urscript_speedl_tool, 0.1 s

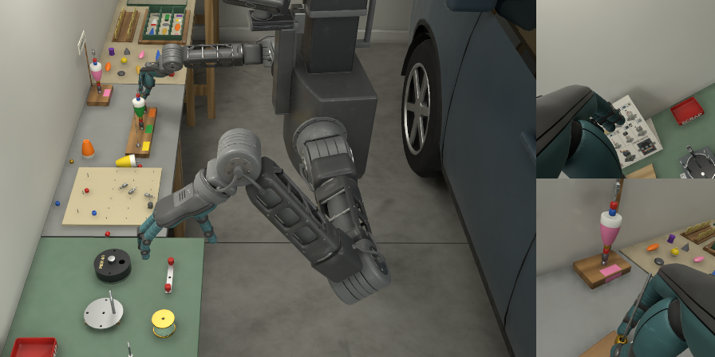R -404 1286 1951, -28 94 -18, -52 1 85, 3, tips 15 33 124, 16 58 126, 6 44 70, -10 41 61. L -129 837 800, 0 100 0, 99 0 15, 96, tips 15 12 123, 21 -106 124, 4 -106 125, -13 -107 122. Base. Camera 1389, 2 65 76, 100 -4 0

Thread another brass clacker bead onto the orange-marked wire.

speedl(in_tool([-0.025, -0.001, 0.068, 0.00, 0.00, 0.00]), a=5) # right
rq_move(255) # right
set_thumb([0.000, 0.000, 0.000]) # right
set_index([0.000, 0.000, 0.000]) # right
set_middle([0.000, 0.000, 0.000]) # right
set_ring([0.000, 0.000, 0.000]) # right
speedl(in_tool([0.000, 0.000, 0.000, 0.00, 0.00, 0.00]), a=5) # left
rq_move(0) # left
set_thumb([0.000, 0.000, 0.000]) # left
set_index([0.000, 0.000, 0.000]) # left
set_middle([0.000, 0.000, 0.000]) # left
set_ring([0.000, 0.000, 0.000]) # left
set_base([0.000, 0.000, 0.00])
